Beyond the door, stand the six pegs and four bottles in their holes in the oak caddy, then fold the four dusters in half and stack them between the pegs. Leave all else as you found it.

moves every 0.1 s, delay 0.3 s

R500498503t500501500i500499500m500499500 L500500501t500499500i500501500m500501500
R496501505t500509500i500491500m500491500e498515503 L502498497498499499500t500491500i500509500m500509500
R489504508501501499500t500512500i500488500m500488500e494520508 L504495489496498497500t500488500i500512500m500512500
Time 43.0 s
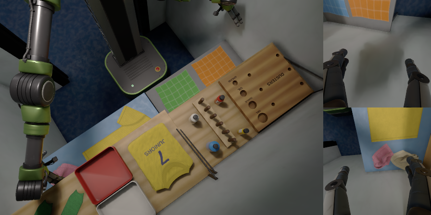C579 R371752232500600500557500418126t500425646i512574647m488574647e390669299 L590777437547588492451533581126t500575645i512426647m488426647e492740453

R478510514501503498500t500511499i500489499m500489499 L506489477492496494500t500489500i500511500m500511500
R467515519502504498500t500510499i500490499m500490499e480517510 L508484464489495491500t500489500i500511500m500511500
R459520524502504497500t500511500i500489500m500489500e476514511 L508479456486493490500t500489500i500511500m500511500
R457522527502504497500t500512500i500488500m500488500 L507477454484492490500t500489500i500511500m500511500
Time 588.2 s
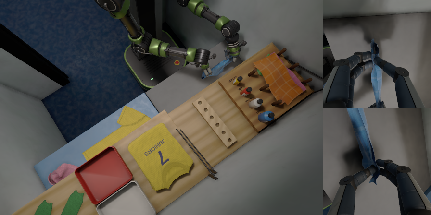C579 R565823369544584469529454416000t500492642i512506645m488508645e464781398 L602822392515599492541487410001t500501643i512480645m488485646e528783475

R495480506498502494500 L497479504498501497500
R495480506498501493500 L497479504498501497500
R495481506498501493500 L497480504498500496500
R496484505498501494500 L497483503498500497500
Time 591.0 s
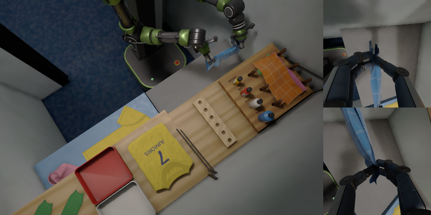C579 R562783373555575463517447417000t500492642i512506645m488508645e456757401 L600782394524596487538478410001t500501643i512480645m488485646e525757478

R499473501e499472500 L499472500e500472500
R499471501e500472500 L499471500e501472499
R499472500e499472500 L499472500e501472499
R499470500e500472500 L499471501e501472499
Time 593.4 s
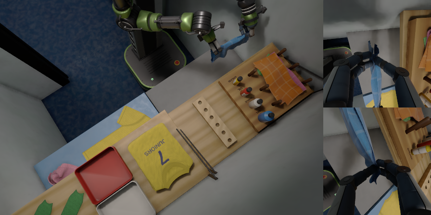C579 R563751372556574463515446417000t500492642i512506645m488508645e455727402 L601750393525596485537476410001t500501643i512480645m488485646e525727478

R507460490503507490500 L512461483498503494500
R509463490505509491500 L514463479501503496500
R511465490506511492500 L516465476504503498500
R512466489507512493500 L518466475505503499500
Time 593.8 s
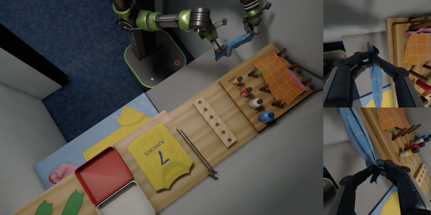C579 R565739369562567460506446416000t500492642i512506646m488508645e457727401 L603738389534592480532469411001t500501643i512480645m488485645e529728474

R512467490508512493500 L519467475506503499500
R512467490509512493500 L519468475506503499500
R511470491510512494500 L517470475506503500500
R511473492511511494500 L516473475505504500500
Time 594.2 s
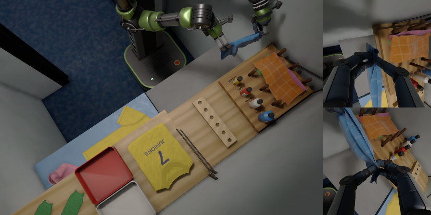C579 R569727365563565457491452413000t500492642i512506646m488508644e463726398 L609727381535592483528472408001t500501643i512480645m488485645e540728461

R511479493512509496500 L515480476504506500500
R511486495514508497500 L514486478503508499500
R511491496516506499500 L513492479502510499500
R511494497517506499500 L512494479501511499500
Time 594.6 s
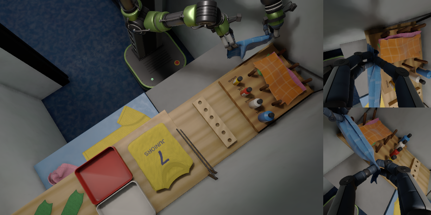C579 R573718362562566457476463410000t500492642i512505646m488508644e469724395 L615717373535593487525478406001t500501643i512480645m488485645e551724447

R511495497517505500500 L511496479501511500500
R511495498517505500500 L511496479501510500500
R512495498518504500500 L511496479500510500500
R512496498518505500500 L511496479500511499500
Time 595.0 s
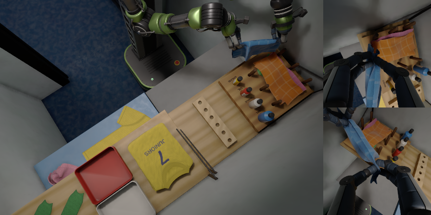C579 R577715361559572464468480407000t500492642i512505646m488508644e475722391 L620715365534593486514481403001t500500643i512480645m488485645e557721441

R512495497518505499500 L511496480500511499500
R511496497517505499500 L511496480501511499500
R511495497517505499500 L511496480501511500500
R511496497517505500500 L510496479501511500500
